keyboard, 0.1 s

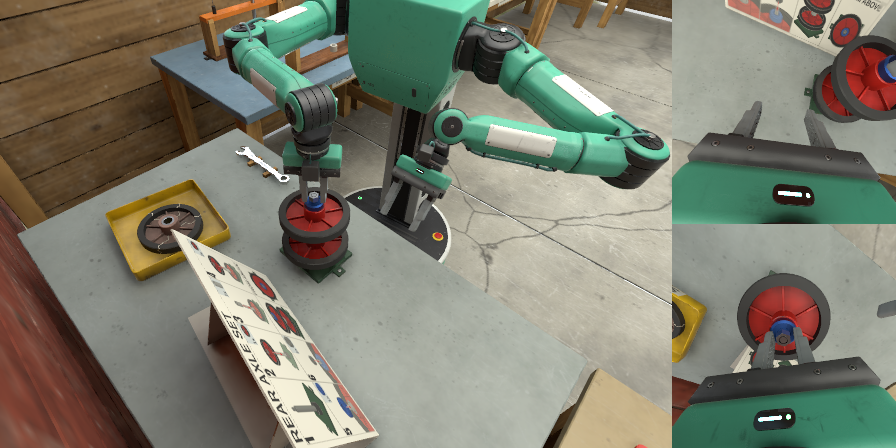R -37 565 609, 0 100 0, 100 0 -8, 28. L 147 595 577, -41 79 -46, -75 0 66, 64. Base. Camera 764, 1 73 68, 100 -2 0

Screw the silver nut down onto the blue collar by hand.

R> x28
